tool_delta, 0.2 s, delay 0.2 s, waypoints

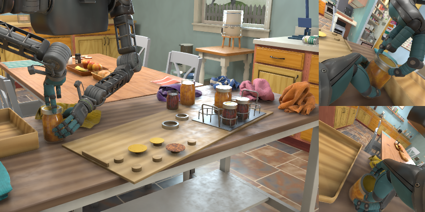R -381 372 1168, 0 100 -1, -43 0 90, 62, tips 14 9 125, 24 86 126, 6 86 125, -10 41 57. L -379 448 1170, -81 45 -38, -42 2 91, 67, tips 15 -7 124, 21 -89 126, 4 -88 126, -12 -86 122. Base. Camera 496, 0 30 95, 100 -1 0

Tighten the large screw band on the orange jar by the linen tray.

R501501501498500595486t505540490i497479498m500479495r500500499 L500499499501500499485t501465494i500520499m501511499r500506500 B500500500
